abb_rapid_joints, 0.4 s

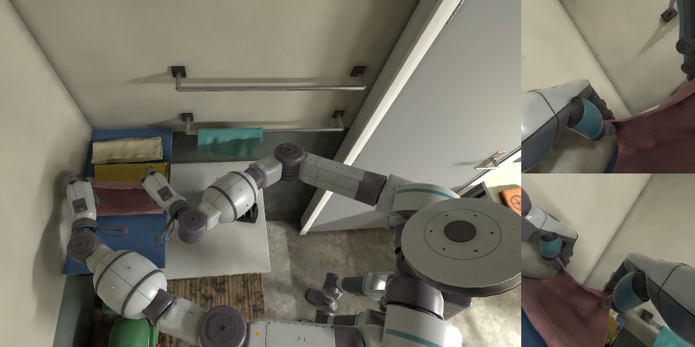R joints 93 11 -72 83 -15 -99 78, 920 12 1270, 67 -39 -64, 55 -33 77, 0, tips 22 48 154, 30 65 155, 5 61 154. L joints 109 21 -103 35 13 32 86, 1091 95 1268, 54 -55 -64, -45 46 -77, 0, tips 21 -46 154, 31 -64 155, 6 -59 154. Torso joints 524. Base. Camera 467 364 2227, 10 -48 -87, -93 -35 8
T_ROB_R: MoveAbsJ [92.7,11.1,-72.0,82.8,-15.0,-98.8,77.8], vmax, fine, tool0;
T_ROB_R: g_MoveTo 0.0;
T_ROB_R: Set_thumb [21.5,48.1,154.0];
T_ROB_R: Set_index [30.1,64.6,155.3];
T_ROB_R: Set_middle [4.6,60.6,154.2];
T_ROB_L: MoveAbsJ [109.4,20.9,-103.3,34.7,13.2,32.4,86.3], vmax, fine, tool0;
T_ROB_L: g_MoveTo 0.0;
T_ROB_L: Set_thumb [21.4,-45.8,154.4];
T_ROB_L: Set_index [30.7,-63.7,155.3];
T_ROB_L: Set_middle [6.4,-59.3,154.3];
Set_torso [523.8];
Set_base [0.0,0.0,0.0];

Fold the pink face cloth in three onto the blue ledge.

T_ROB_R: MoveAbsJ [91.6,11.0,-71.0,82.5,-13.6,-98.6,77.4], vmax, fine, tool0;
T_ROB_R: Set_thumb [24.3,78.2,141.5];
T_ROB_R: Set_index [28.3,44.0,146.6];
T_ROB_R: Set_middle [6.4,52.3,150.0];
T_ROB_L: MoveAbsJ [109.8,19.8,-105.9,33.4,11.8,32.8,89.0], vmax, fine, tool0;
T_ROB_L: g_MoveTo 0.3;
T_ROB_L: Set_thumb [24.7,-78.2,141.2];
T_ROB_L: Set_index [28.3,-41.9,145.6];
T_ROB_L: Set_middle [6.5,-51.0,149.2];
Set_base [0.1,0.1,0.0];
